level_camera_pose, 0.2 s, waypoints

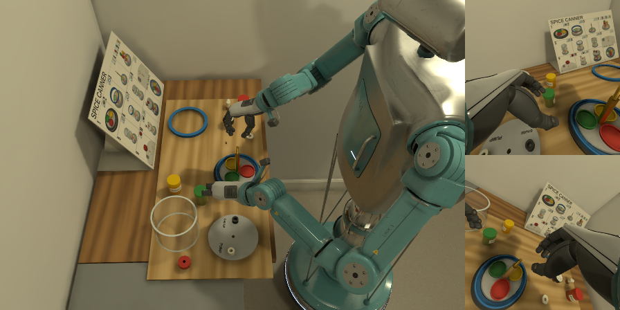R 8 988 859, -12 99 -8, -94 -9 34, 23, tips 15 28 124, 24 65 125, 6 66 125. L -36 1062 701, -8 83 55, 100 6 6, 62, tips 16 -9 125, 21 -84 126, 4 -87 126. Base. Camera 1180, -1 79 62, 100 1 0
R502747465488599492406491534023t500500500i500500500m500500500 L491765425492583555600506506062t500500500i500500500m500500500 B500500500

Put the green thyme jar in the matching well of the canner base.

R501745486462587468422488561022 L474769432508593535598500478060t500498500m500502500
